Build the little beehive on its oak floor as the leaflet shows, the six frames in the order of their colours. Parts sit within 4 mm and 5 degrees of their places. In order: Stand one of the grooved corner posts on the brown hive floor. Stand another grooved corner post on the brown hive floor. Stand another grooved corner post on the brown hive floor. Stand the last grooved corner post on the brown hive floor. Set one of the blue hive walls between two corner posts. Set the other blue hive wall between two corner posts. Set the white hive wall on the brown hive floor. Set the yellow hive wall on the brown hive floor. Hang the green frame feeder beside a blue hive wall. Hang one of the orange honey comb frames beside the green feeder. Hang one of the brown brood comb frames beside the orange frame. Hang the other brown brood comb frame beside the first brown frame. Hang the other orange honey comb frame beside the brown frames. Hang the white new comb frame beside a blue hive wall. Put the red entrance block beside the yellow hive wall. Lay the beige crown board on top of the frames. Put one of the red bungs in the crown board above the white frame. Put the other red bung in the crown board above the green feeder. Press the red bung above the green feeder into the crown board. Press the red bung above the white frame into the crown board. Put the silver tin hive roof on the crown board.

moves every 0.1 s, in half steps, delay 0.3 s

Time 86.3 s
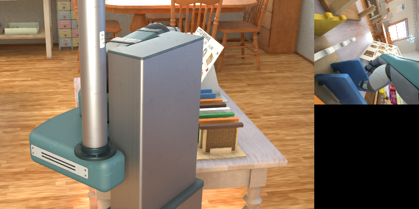C522 R548673721545589509481499598021t515529625i523565625m506565625e504590612

Ri500496500m500496500
Rt500505500i500496500m500495500
Rt500505500i500495500m500495500
Rt500500499i500495500m500498500
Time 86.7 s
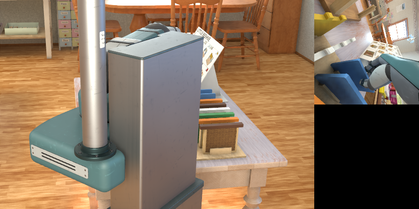C522 R548673721545589509481499598010t515535625i523560625m506560625e504590612

Rt501506498i500498499m500498499
Rt501514495i499496498m499495497
Rt502521492i498493497m499492496
Rt502520492i498492497
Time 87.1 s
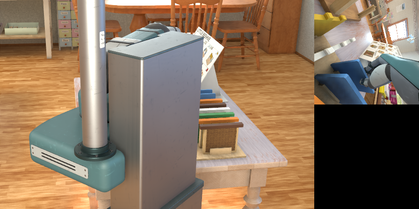C522 R548673721545589509481499598006t515536625i524556626m506557626e504590612

R500498500i498491497m500491496
R500482500i498490496
R500460500t502518493
R500436500
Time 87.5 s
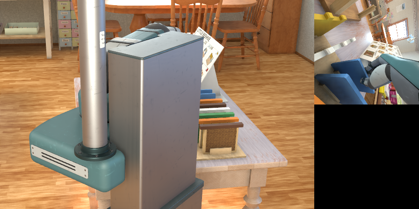C522 R548673721545589509481499598003t515539624i523557625m506557625e504590612

R500420500
R500404500
R500396500
R500392500
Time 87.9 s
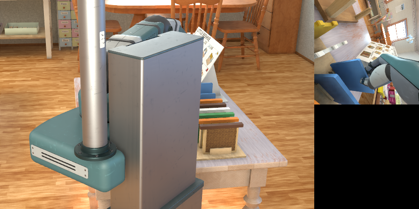C522 R548663721546589510481499598003t515539624i523556625m507556625e504584612

R502392499
R511408491500502500500
R521430482500504500500
R521460484
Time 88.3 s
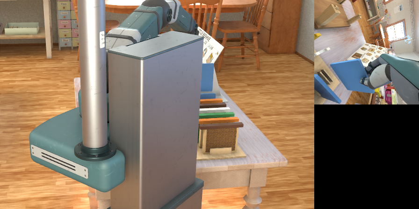C522 R548642721546589510481499598003t515539624i523556625m507556625e503571609

hold
R502500499
R500500500
hold
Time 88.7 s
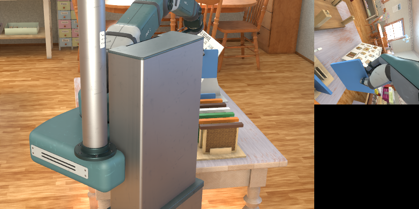C522 R551629718546588509483499599003t515539624i523556625m507556625e504562606

hold
B500500501
B500500507
B500500518
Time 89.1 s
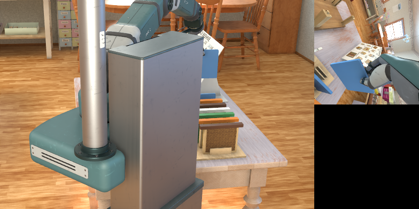C522 R551629718546588509483499599003t515539624i523556625m507556625e504561606

B500500529
R497500499 B500500539
R497500499 B500500548
R497498499 B500500557
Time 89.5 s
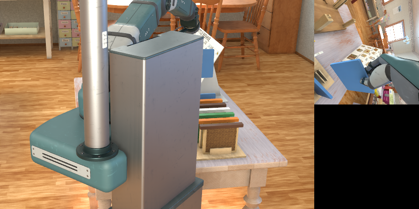C522 R545629720545589510480499598003t515539624i523556625m507556625e502562606

B500500564
B500500570
R500500500 B500500575
R497500499 B500500578
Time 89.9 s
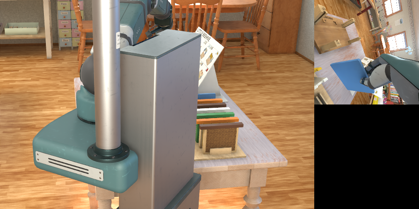C522 R515629727543589517465499594003t515539624i523556625m507556625e491561607

B501500581
B501500582
R500498500 B500500582
B500500580
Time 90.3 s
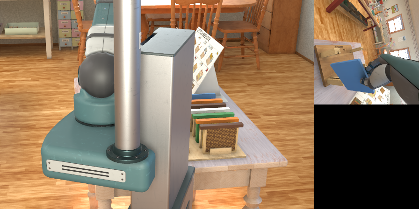C522 R468629728538589526445499584003t515539624i523556625m507556625e472561606

B500500577
B500500572
B500500566
B501500558
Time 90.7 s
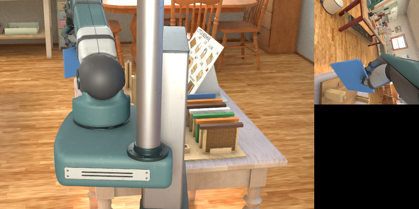C522 R420629718531589534427499568003t515539624i523556625m507556625e453561600

B501500550
R500500500 B500500542
R503500501 B500500533
B500500522
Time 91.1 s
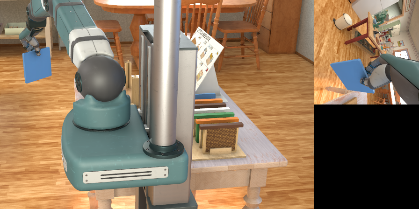C522 R385629702524589540415499553003t515539624i523556625m507556625e438561592

R501498502 B500500511
R501498502i499491496m499490495 B502500500
B508500489
R499500498 B515499478
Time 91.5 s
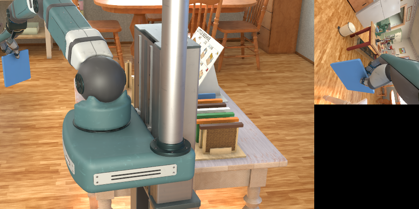C522 R370629692521588542411499546003t515539624i523556625m507556625e432561587

R497502499 B522499468
B529499460
B535498453
B541498443
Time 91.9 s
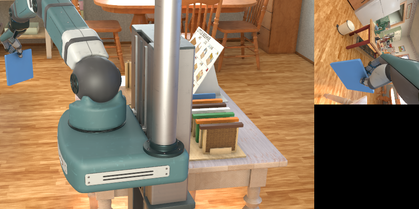C522 R374629697523588541413499550003t515539624i524556625m507556625e431561588

R500500500 B546497436
B550497430
R501500502 B553496425
B556496422
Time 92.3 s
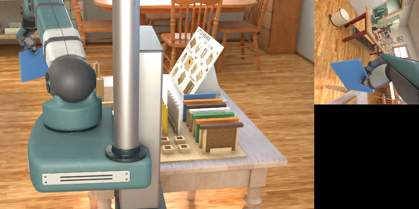C522 R387629708529588537422499563003t515539624i524556625m507556625e426562592

R503500501498502501500 B557496419
B557496420
R503500501500500500500 B556495419
B555496422
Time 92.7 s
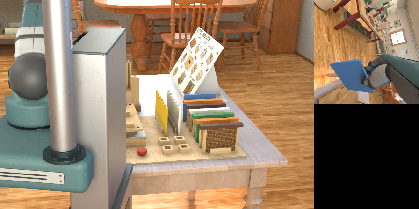C522 R409629722536588529438499579003t515539624i524556625m507556625e421562600

B552496426
R497498499 B549496432
B544497437
R500498500 B539497447
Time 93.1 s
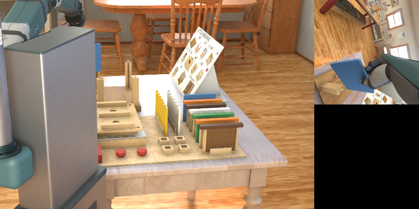C522 R435629731542589519459499591003t515539624i524556625m507556625e418562609

B533498454
R500500500 B527498463
B519499474
B512499484
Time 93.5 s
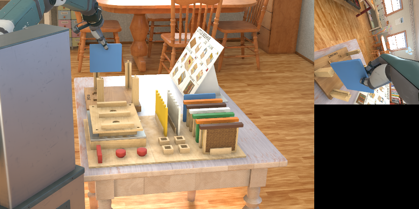C522 R455629733545589511476500597003t515539624i524556625m507556625e416562617

R497498499
hold
hold
hold
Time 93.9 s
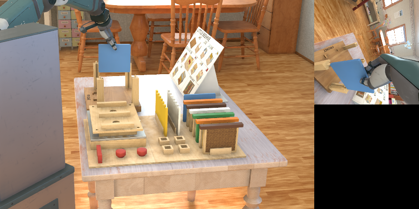C522 R462629734545589508483499598003t515539624i524556625m507556625e415562621

hold
hold
hold
hold
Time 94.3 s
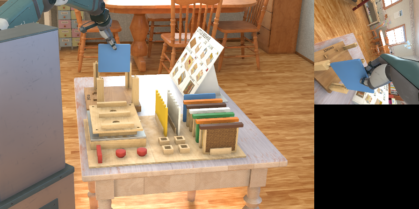C522 R462629734545589509482499598003t515539624i524556625m507556625e415562621

hold
hold
R508504512507496493500
R517510522513494487500
R514524517510494489500
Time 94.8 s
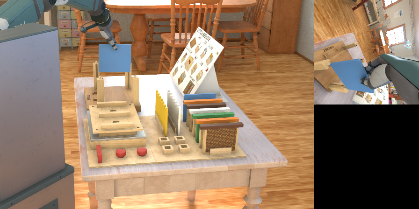C522 R462629734545589509483499598003t515539624i524556625m507556625e416562621

R505532508
R500524500502500499500
hold
hold
